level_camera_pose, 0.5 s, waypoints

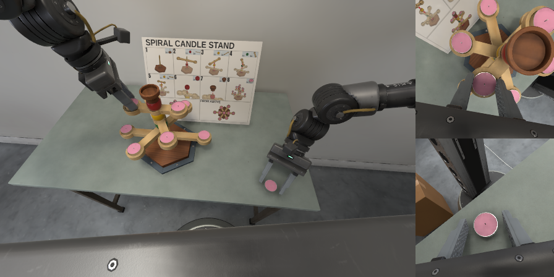R 204 503 171, -40 71 -58, -82 0 57, 56. L -212 305 336, 23 97 11, 43 0 -90, 36. Base. Head -4 55. Camera 1268, 0 82 57, 100 0 0
R551626293460571442418500557056 L447576334523597511543500410036 B500500500 E500500

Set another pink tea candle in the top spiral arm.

R551626293459571443418500558009 L447576334523597511542500409056 E501500
